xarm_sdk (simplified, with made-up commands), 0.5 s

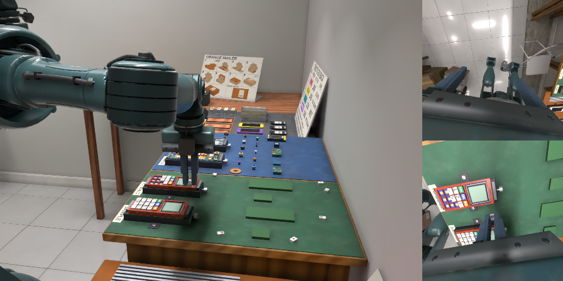R 288 -432 62, 0 0 -100, 39 -92 0, 9. L 313 162 269, 0 0 -100, 0 -100 0, 110. Base. Camera -349 -828 428, 83 44 -34, 47 -88 0
right.set_servo_cartesian([288.1, -432.1, 61.5, 179.9, -0.2, 22.9])
right.set_gripper_position(67)
left.set_servo_cartesian([313.3, 161.8, 269.3, 180.0, 0.0, 0.1])
left.set_gripper_position(850)
base.move(0.0, 0.0, 0.0)

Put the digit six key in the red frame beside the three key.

right.set_servo_cartesian([293.8, -349.8, 56.8, 180.0, 0.0, 19.8])
right.set_gripper_position(60)
left.set_servo_cartesian([313.3, 161.9, 269.2, 179.9, 0.0, 0.1])
